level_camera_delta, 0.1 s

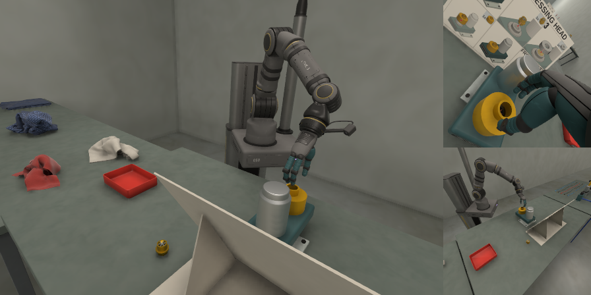R 208 294 528, 0 100 0, -74 0 -68, 52, tips 13 7 104, 18 71 105, 3 72 105. Base. Camera 1308, 1 38 92, 100 -3 0

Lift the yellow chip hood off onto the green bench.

R498504500500500500501t500500500i500500500m500500500 B500500500
